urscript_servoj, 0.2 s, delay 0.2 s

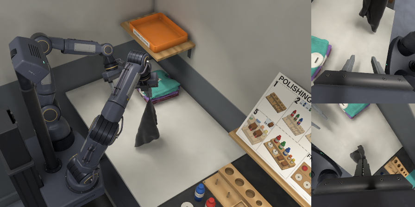R joints -8 13 32 70 -31 99 -21, 434 -142 356, 24 0 -97, 78 -60 19, 2. L joints -11 11 -4 101 17 67 -74, 415 103 184, 1 -57 -82, -97 -22 14, 50. Torso joints 400. Base. Camera -160 -1043 1404, 40 57 -72, 83 -55 3
servoj([-0.1380, 0.2255, 0.5534, 1.2248, -0.5477, 1.7202, -0.3731]) # right
rq_move(251) # right
servoj([-0.1895, 0.1973, -0.0641, 1.7585, 0.2927, 1.1618, -1.2957]) # left
rq_move(138) # left
set_torso([0.400])
set_base([0.000, 0.000, 0.0000])

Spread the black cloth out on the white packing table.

servoj([-0.1617, 0.2332, 0.5087, 1.2026, -0.5453, 1.7217, -0.0868]) # right
rq_move(243) # right
set_base([0.000, 0.000, 0.0001])
